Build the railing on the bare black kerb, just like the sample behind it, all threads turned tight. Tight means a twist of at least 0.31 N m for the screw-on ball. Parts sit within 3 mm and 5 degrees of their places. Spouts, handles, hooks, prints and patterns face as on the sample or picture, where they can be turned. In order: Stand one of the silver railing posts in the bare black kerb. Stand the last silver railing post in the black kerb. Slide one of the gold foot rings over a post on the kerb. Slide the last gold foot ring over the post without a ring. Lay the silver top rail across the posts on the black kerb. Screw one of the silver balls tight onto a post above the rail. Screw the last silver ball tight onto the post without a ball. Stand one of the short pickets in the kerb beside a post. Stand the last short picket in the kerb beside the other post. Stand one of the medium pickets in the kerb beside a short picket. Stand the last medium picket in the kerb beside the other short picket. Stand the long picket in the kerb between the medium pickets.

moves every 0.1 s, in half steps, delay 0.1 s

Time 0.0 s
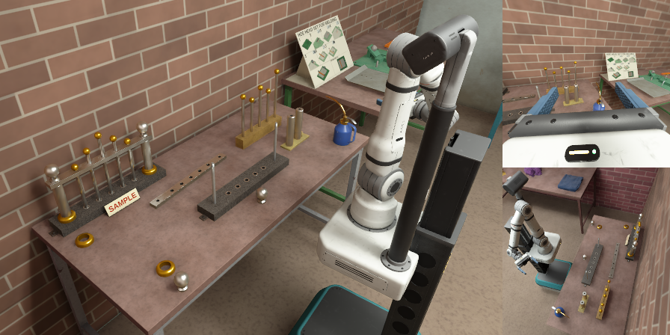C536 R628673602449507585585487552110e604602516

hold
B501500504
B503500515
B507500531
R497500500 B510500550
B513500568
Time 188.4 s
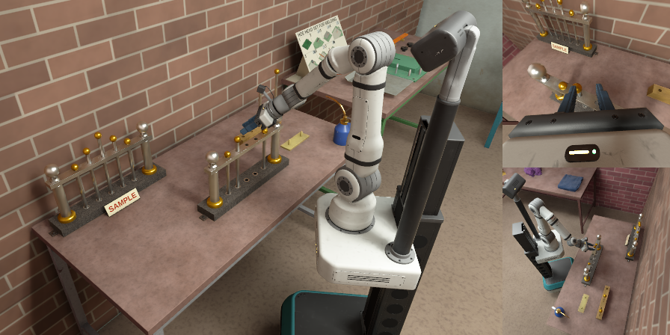C536 R495699587425564514519501598037e580602521

R522488617500516500500
R519494616500516500500
R518496618502516499500
R515496617502516499500
R515496617501518502500
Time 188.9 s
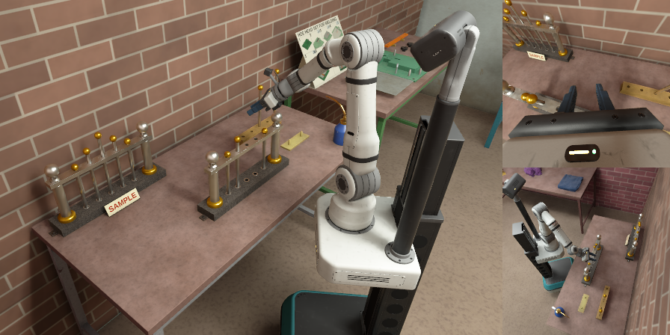C536 R501696617427565524532501595037e576605534

R515498617501518502500
R516498619500518500500
R515496617502516499500
R517496616502516499500
R517496616501516502500
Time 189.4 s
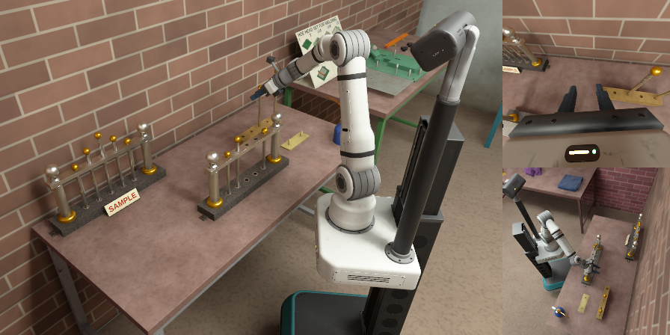C536 R505695647432565534545501589037e572610552

R517496616501518502500
R517498616500518500500
R516500614502516499500
R516508612503516500500
R513514601501516502500
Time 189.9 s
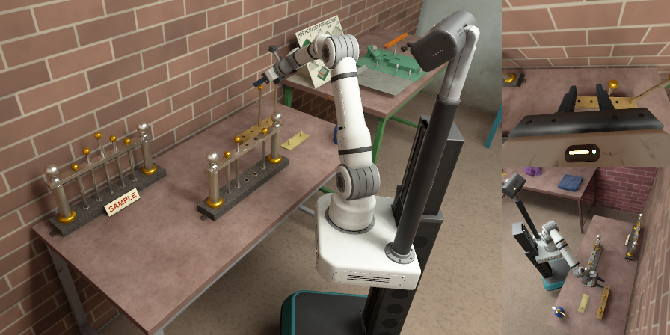C536 R510694677437565544558501582037e569620570

R510518572500512500500
R505520541500508500500
R502512516
R501504504
hold
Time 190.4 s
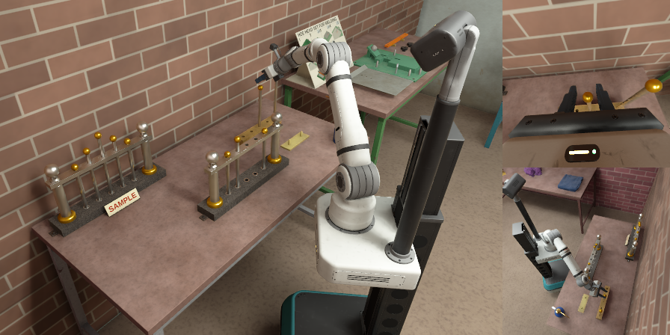C536 R512699693441564549565501576037e568629580

hold
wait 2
R499510498
R499524498
R500538500
R500544500502500499500
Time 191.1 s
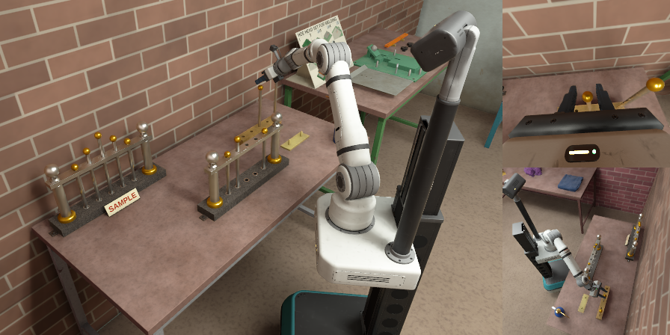C536 R512701693441564549565501576037e568630581

R502538499
R500524500
R500508500
hold
hold
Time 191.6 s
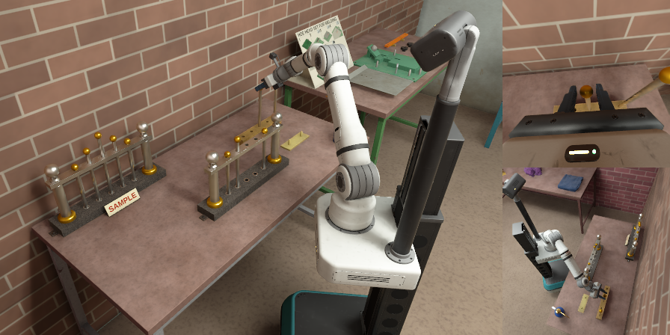C536 R512708693442564550565500576037e567632583

R500500500500500500463
hold
hold
hold
hold
hold
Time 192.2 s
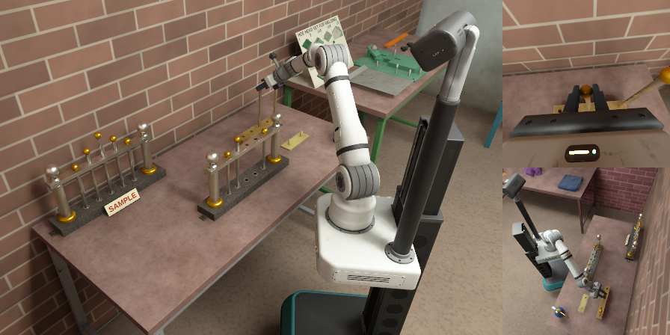C536 R512708693442564550565500576024e567632583

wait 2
R500484500
R500468500
R502448499
R500438497
R499434488500498500500
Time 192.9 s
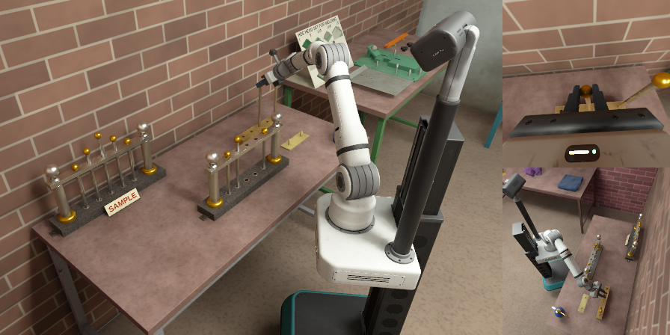C536 R512703693442564550565500576023e568630581

R497436472500494500500
R495434445500492500500
R495432420500490500500
R493432404500490500500
R492438400500490500500
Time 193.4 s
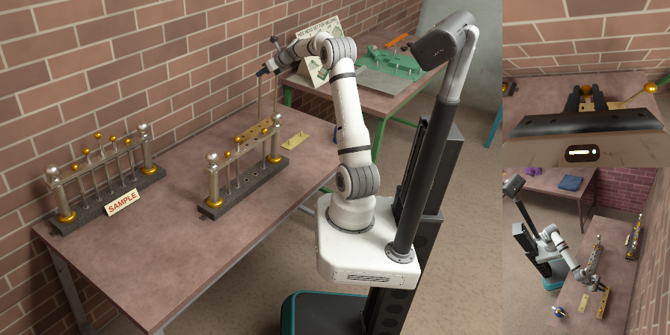C536 R511686683439564547561500579023e570621570

R491442398500490500500
R491442398500488500500
R493440397500488500500
R494442399498488501500
R493442397498490501500
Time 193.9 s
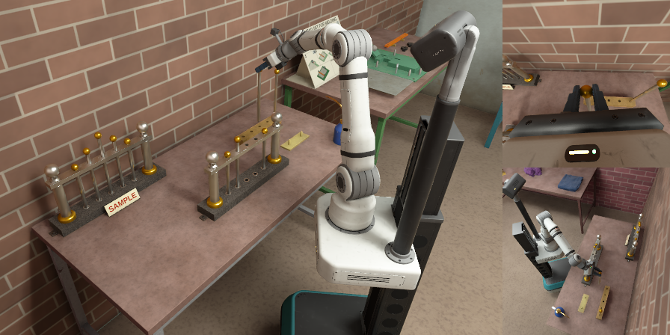C536 R509671657435564541553499585023e574609548

R493442397500490500500
R493442397500488500500
R491442398500488500500
R491444398499488498500
R491448395500490500500
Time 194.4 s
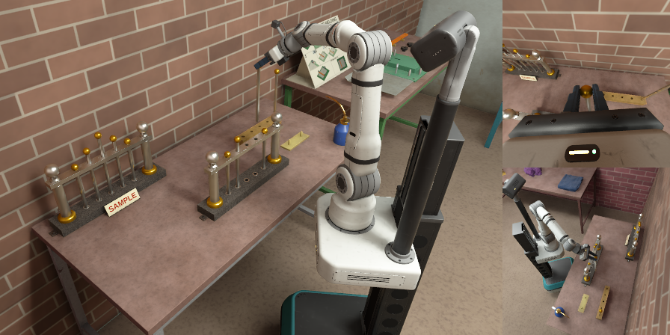C536 R507656631431564535545500589023e581603525

R493460394500490500500
R493478397500490500500
R495512420500490500500
R496542446498492501500
R497550475498494501500
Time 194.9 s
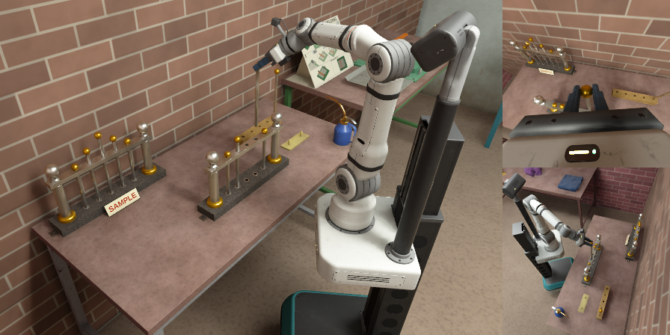C536 R506649605429564530538499593023e589602506

R499538491
R500520500
hold
hold
hold
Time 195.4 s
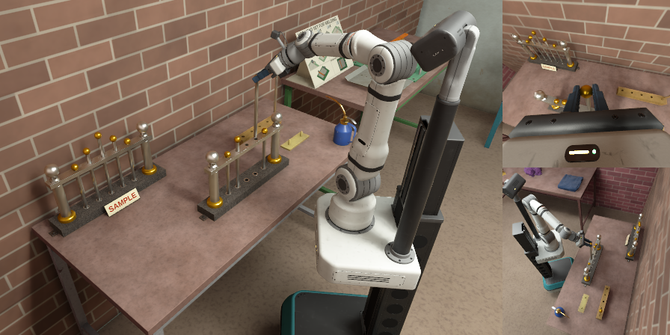C536 R505658602428564527535500594023e589602506

R502506499
R502514499
R500522500
R500528500
R500542500
R500556500
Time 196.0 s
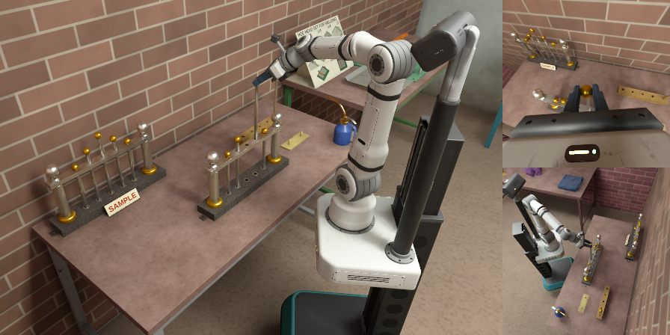C536 R505662602428564527535500594023e589602506

R500566500499500498500
R500570500
R500568500
R500570500
R502570499
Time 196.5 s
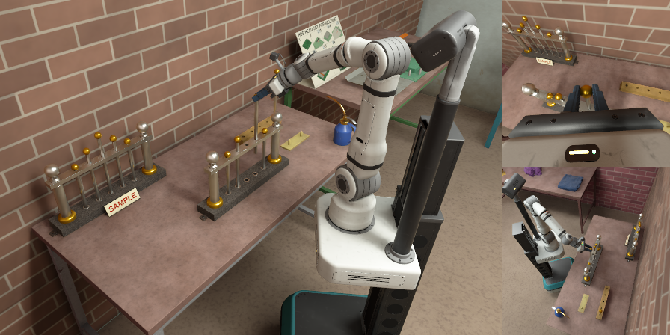C536 R505678602428564527535500594023e586602512

R502570499
R501568502
R500566500
R500554500
R502538499
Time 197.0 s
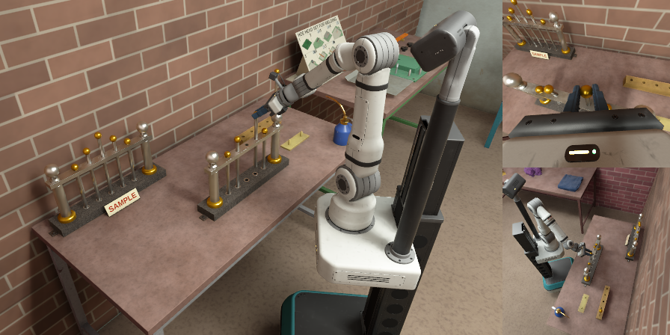C536 R505696602428564527535500594023e581602521

R502518499
hold
R500500500
hold
hold
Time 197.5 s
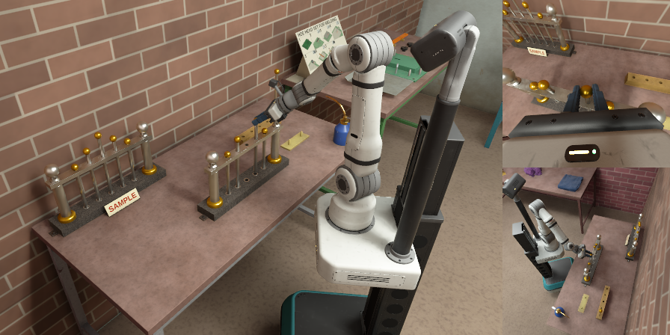C536 R505701602428564527535500594023e580603524

R500500500
R500502500
R500508500
R500510500
R500512500
R500510500
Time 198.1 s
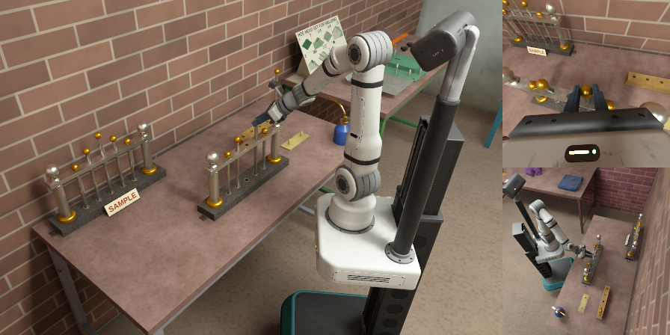C536 R505703602428564527535500594023e579603525

R500512500
R500512500
R500512500
R500510500
R500510500
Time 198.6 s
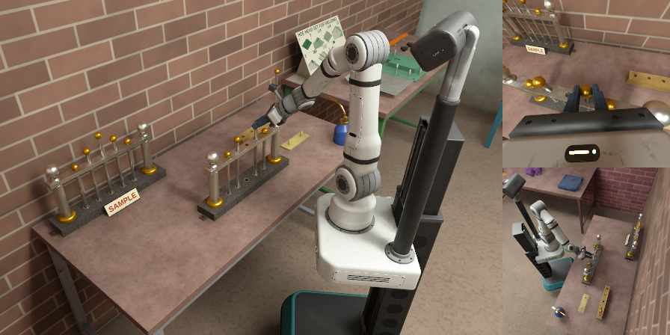C536 R505706602428564527535500594023e578603528

R500512500
R500512500
R502510499
hold
hold
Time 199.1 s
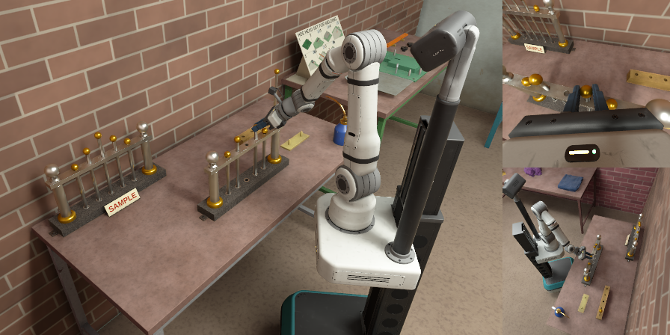C536 R505709602428564527535500594023e577604530

R500500500
R500500500500500500511
hold
hold
hold
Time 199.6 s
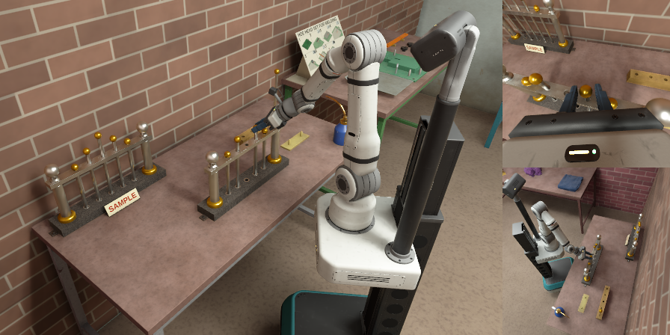C536 R505709602428564527535500594034e577604530

hold
hold
hold
hold
R498484501500500500503
R499466506500502500500
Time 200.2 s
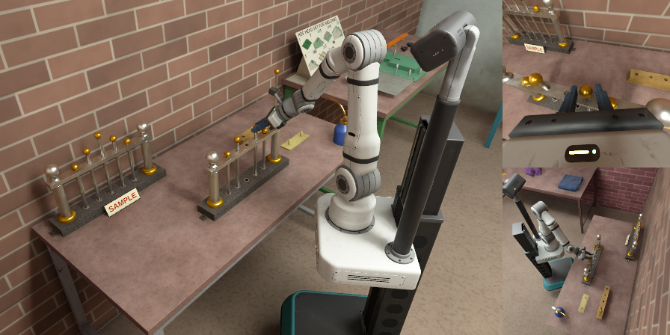C536 R505709602428564527535500594034e577604530

R505442524500506500500
R512426548500510500500
R519432578500512500500
R522448600500512500500
R524470613500514500500
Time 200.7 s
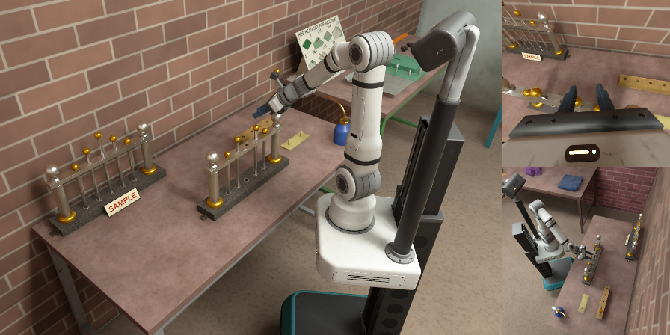C536 R507695611430564531541500591037e580603525

R527482616500514500500
R527488616500514500500
R528490618500514500500
R525492617500514500500
R527492616502512499500
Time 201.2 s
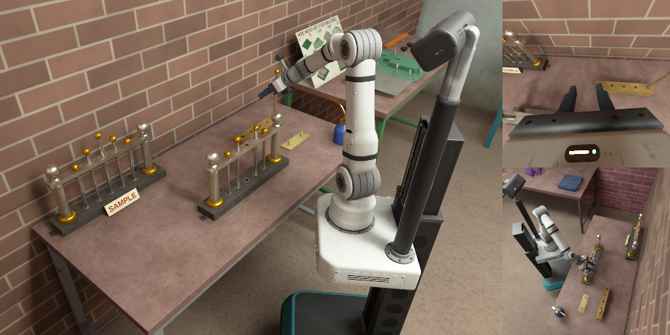C536 R514689641434565539551501586037e577606541

R527492616503512500500
R527492616501514502500
R527492616500514500500
R527490616500514500500
R527492616502514499500
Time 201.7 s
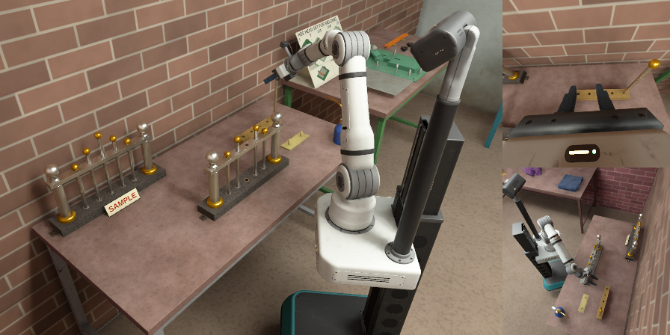C536 R521687670439565546560501580037e575614560

R527492616503514500500
R527492616503514500500
R526496615501512502500
R525502610500512500500
R523508601500512500500
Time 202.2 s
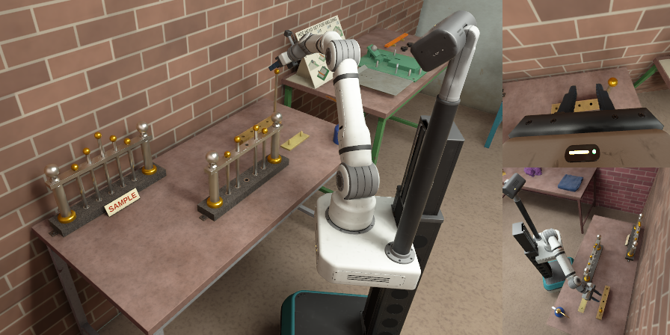C536 R528685700444564552569500573037e575628580

R516514574501510502500
R509518543501506502500
R503512518
R501504504502502499500
hold
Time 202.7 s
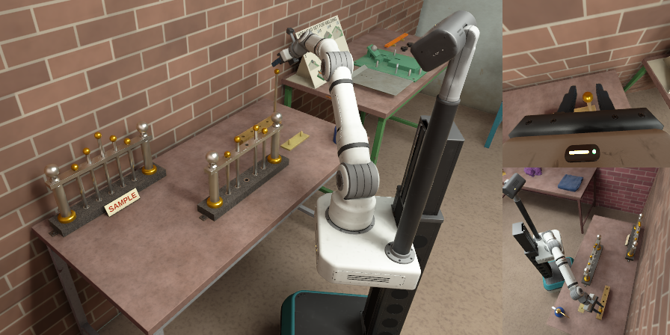C536 R531689717448565556573501568037e574641593

hold
hold
hold
R500510500
R500524500
